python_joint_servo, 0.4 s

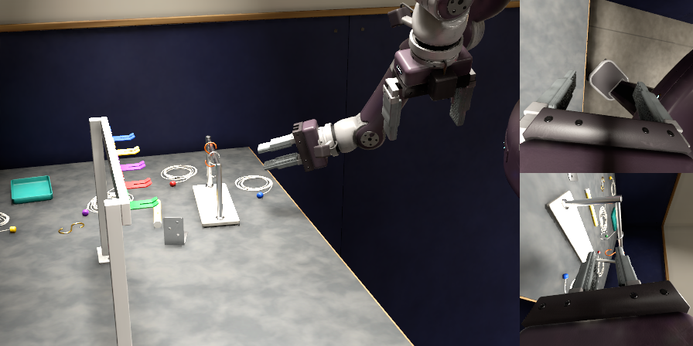R joints 8 49 80 21 149 47 -81, 645 -187 1031, 92 25 -30, 26 18 95, 30. L joints 7 -12 17 146 48 35 78, 265 118 1234, 12 -42 -90, -82 -56 15, 94. Torso joints 919. Base. Camera 87 1139 1532, 37 -86 -35, -92 -40 -1
right.servo_j([0.142, 0.861, 1.405, 0.367, 2.595, 0.814, -1.406])
right.gripper.move(0.030)
left.servo_j([0.127, -0.218, 0.291, 2.545, 0.834, 0.617, 1.361])
left.gripper.move(0.094)
torso.move(0.919)
base.move(0.000, 0.000, 0.000)

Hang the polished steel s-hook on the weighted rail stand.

finish()
